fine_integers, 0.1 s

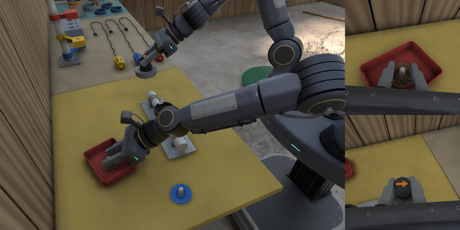R 571 -327 166, 79 -14 -60, -18 -98 0, 27. L 763 -65 32, 77 -29 -56, -35 -94 0, 30. Base. Camera 746 397 544, -27 -71 -65, -93 37 -2
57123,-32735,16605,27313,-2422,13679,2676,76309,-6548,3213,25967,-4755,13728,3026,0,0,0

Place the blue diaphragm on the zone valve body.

57109,-32746,16633,27308,-2421,13685,1793,76380,-6509,3766,25958,-4745,13751,3026,-2,-7,-2
